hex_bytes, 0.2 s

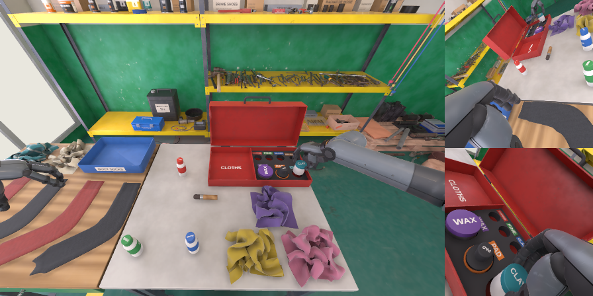R 352 543 500, 0 100 1, -42 -1 91, 39, tips 16 20 123, 26 75 125, 6 75 124, -14 43 56. L -530 406 260, -1 100 0, -72 -1 -69, 96, tips 17 13 122, 29 -106 123, 6 -107 125, -18 -107 121. Base. Head 0 42. Camera 1462, 0 67 74, 100 0 0

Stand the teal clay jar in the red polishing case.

8117F4857800800800C05800800800800800800800800800800800800800800800800800800000800800800800800800800800800800800800800800800800800
